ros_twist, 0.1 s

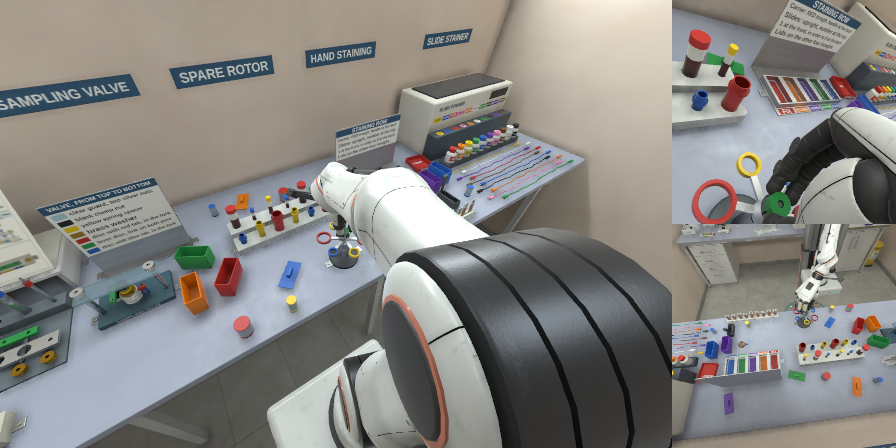R 460 -194 135, 0 1 -100, 61 -79 -1, 18, tips 21 47 176, 34 86 178, 8 87 178, -14 60 80, -31 60 72. Base. Head -32 45. Camera 10 113 702, 60 -37 -70, -52 -85 0

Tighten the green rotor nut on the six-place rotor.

twist: {linear: {x: 0.000, y: 0.000, z: 0.000}, angular: {x: -0.02, y: 0.02, z: -1.23}}
gripper: {position: 0.003}
thumb: {thumb_x: 0.003, thumb_y: 0.030, thumb_z: -0.015}
index: {index_x: -0.005, index_y: -0.023, index_z: -0.005}
middle: {middle_x: 0.002, middle_y: -0.022, middle_z: -0.016}
ring: {ring_x: 0.005, ring_y: 0.012, ring_z: -0.001}
little: {little_x: 0.000, little_y: 0.000, little_z: 0.000}
cmd_vel: {linear: {x: 0.000, y: 0.000}, angular: {z: 0.00}}
head: {pan: 0.00, tilt: 0.00}
